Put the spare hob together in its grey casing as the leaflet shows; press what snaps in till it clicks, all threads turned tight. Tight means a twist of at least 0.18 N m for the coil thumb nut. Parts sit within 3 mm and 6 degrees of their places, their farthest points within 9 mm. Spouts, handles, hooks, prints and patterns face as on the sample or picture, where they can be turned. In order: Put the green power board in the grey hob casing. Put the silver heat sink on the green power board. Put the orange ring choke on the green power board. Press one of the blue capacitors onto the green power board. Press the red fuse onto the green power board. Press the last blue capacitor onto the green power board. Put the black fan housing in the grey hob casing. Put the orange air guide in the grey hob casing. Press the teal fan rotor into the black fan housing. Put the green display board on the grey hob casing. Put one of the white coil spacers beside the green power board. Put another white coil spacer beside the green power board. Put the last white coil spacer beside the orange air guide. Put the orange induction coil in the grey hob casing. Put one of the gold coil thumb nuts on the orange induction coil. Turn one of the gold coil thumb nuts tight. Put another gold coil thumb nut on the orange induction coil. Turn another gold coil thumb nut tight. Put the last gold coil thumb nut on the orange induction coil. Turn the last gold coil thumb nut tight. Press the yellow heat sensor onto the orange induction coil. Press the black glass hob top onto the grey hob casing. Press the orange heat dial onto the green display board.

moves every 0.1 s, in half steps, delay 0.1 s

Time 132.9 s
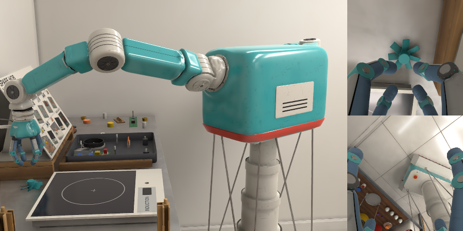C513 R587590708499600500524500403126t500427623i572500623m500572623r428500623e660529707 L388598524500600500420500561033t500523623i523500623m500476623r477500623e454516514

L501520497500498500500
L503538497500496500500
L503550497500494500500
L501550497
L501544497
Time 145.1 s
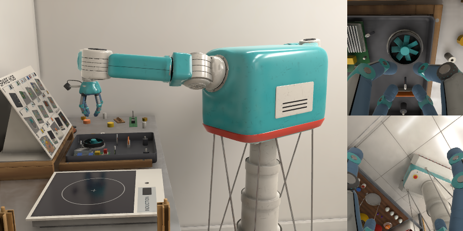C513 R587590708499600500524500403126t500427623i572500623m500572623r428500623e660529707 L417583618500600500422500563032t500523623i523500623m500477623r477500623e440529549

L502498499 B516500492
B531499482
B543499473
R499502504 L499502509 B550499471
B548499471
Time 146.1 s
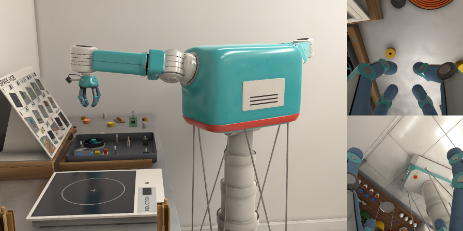C513 R584590732500600499512499401126t500427623i572500623m500572623r428500623e657529722 L406584662500600499430501571032t500523623i523500623m500477623r477500623e420529591

hold
hold
hold
hold
L501496497
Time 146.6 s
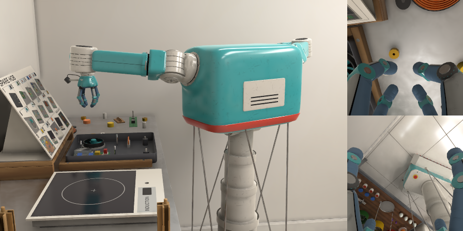C513 R583590732499600500513500401126t500427623i572500623m500572623r428500623e656529723 L405584660500600500430500571032t500523623i523500623m500477623r477500623e420529590

hold
hold
L508500508500514500500t500505500i505500500m500495500r495500500 B500500500
L514502518500530500500
L522506532500546500500
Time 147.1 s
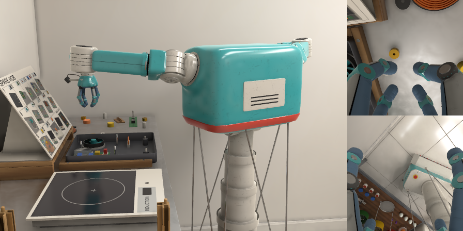C513 R583590732499600500513500401126t500427623i572500623m500572623r428500623e656529723 L406584661500600500432500574034t500524623i523500623m500477623r476500623e420529591

L529508537500558500500
L533508542502566499500
L535510546502568499500
L533510547500570500500
L532510545500570500500
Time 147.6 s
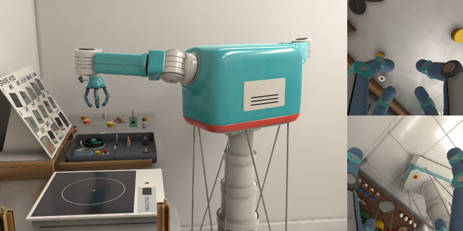C513 R583590732499600500513500401126t500427623i572500623m500572623r428500623e656529723 L413587672500600500479500598041t500528623i528500623m500473623r472500623e421533600

L534510544500570500500
L534510544502570499500
L535510546502570499500
L535510546500570500500
L534510544500570500500
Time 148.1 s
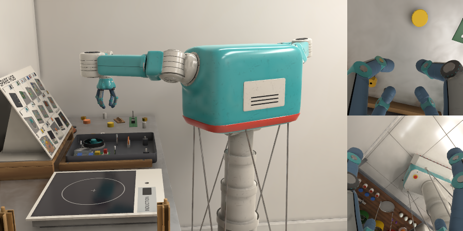C513 R583590732499600500513500401126t500427623i572500623m500572623r428500623e656529723 L422590684500600500542500591042t500528623i528500623m500473623r472500623e424536612

L532510545500570500500
L532510545502570499500
L534510544502570499500
L534510544502570499500
L534510544500570500500
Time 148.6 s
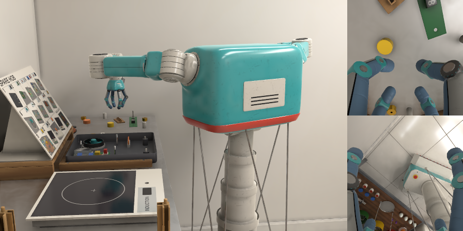C513 R583590732499600500513500401126t500427623i572500623m500572623r428500623e656529723 L431594697500600500589500546042t500528623i528500623m500473623r472500623e430539625

L532510545501570502500
L533508547502570499500
L534508544502568499500
L534510544500570500500
L532510543500566500500
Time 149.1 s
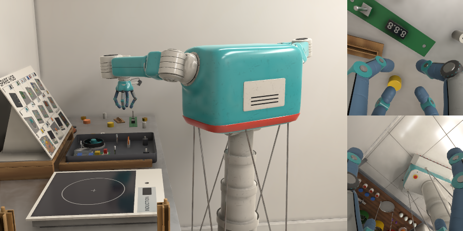C513 R583590732499600500513500401126t500427623i572500623m500572623r428500623e656529723 L439597709500600500599500483042t500528623i528500623m500472623r472500623e438541637

L530508539500560500500
L523506527500548500500
L514502518502532499500
L506498508502516499500
L503498501
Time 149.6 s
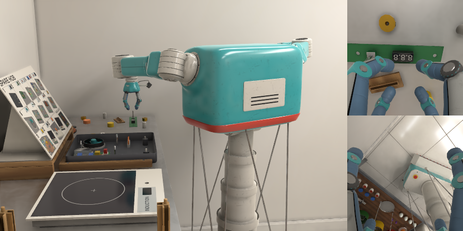C513 R583590732499600500513500401126t500427623i572500623m500572623r428500623e656529723 L446600719500600500579500439042t500528623i528500623m500472623r472500623e448542647

hold
hold
L499514498
L500532500
L500546500
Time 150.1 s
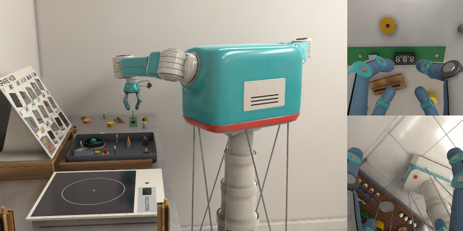C513 R583590732499600500513500401126t500427623i572500623m500572623r428500623e656529723 L446601719500600500578500437042t500528623i528500623m500472623r472500623e448543647

L499552498501498502500
L501550497
L501542497
L502532499
L500520500
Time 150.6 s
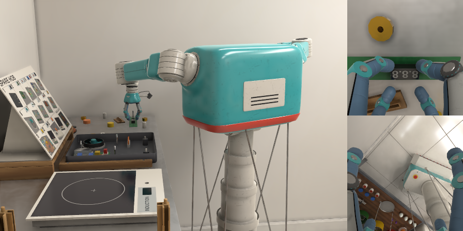C513 R583590732499600500513500401126t500427623i572500623m500572623r428500623e656529723 L446614719500600500578500438042t500528623i528500623m500472623r472500623e451549648

L499508498
L501502497
L501500497
hold
Lt500496500i496500500m500504500r504500500
Lt500495500i495500500m500505500r505500500
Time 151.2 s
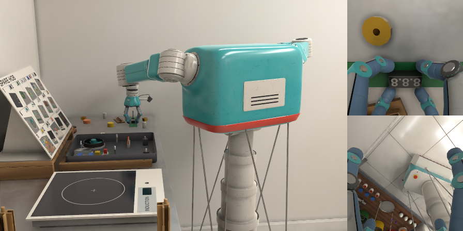C513 R583590732499600500513500401126t500427623i572500623m500572623r428500623e656529723 L446617719500600500578501438041t500528623i527500623m500473623r472500623e452551648

Lt500495500i495500500m500505500r505500500
Lt500495500i495500500m500505500r505500500
Lt500495500i495500500m500505500r505500500
Lt500500499i495500500m500505500r505500500
Lt500501500i499500500m500505500r505500500
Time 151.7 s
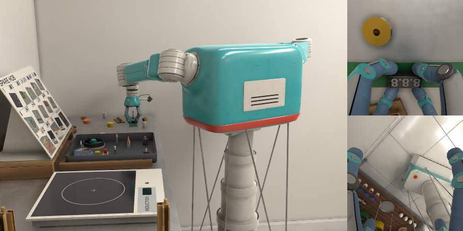C513 R583590732499600500513500401126t500427623i572500623m500572623r428500623e656529723 L446617719500600500578501438029t500521624i522500623m500479623r479500623e452551648

Lt500495498i495500498m500505498r505500498
Lt500489496i487500494m500512494r512500494
Lt500485494i480500490m500518490r518500490
Lt500486494i480500490m500519490r519500490
hold
Lr518500491
hold
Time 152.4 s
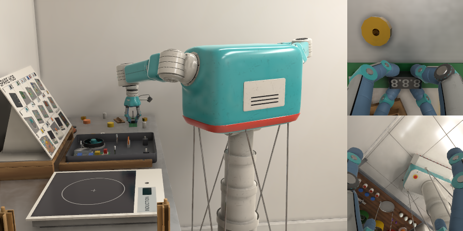C513 R583590732499600500513500401126t500427623i572500623m500572623r428500623e656529723 L446617719500600500578500438023t500519623i519500622m500482622r482500622e452551648

hold
L500484500
L500470500
L500452500
L501442497
L501430497
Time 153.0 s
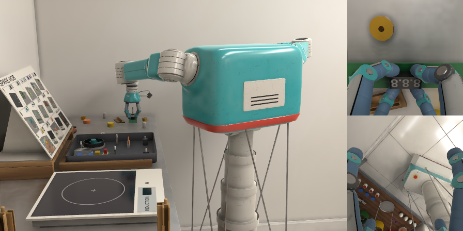C513 R583590732499600500513500401126t500427623i572500623m500572623r428500623e656529723 L446611719500600500578500438023t500519623i519500622m500482622r482500622e450548648

L499428498
L500438500500504500500
L500454500500506500500
L501474497
hold
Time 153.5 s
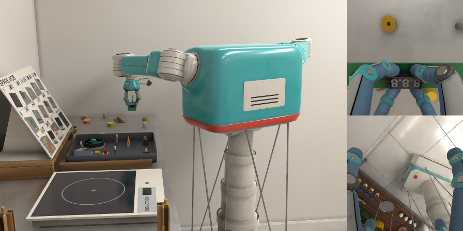C513 R583590732499600500513500401126t500427623i572500623m500572623r428500623e656529723 L446596719500600500577500436023t500519623i519500622m500482622r482500622e448540647

hold
L502498499
B499500500
Lt500486493i482499491m500517491r517499491 B491500505
B476500513
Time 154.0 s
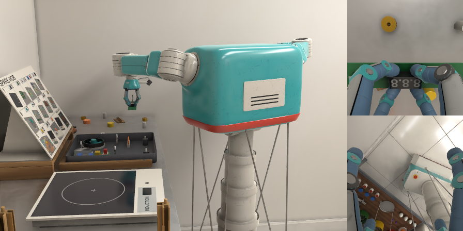C513 R583590732499600500513500401126t500427623i572500623m500572623r428500623e656529723 L446596719500600500577500436023t500519623i519500622m500482622r482500622e448540647

Li482499491r517499491 B462500521
Li482499491r517499491 B453500525
R501496497 L502494495i482499491r517499491 B450501529
Li482499491r517499491 B453501531
L499498498i482498491r517498491 B464502528
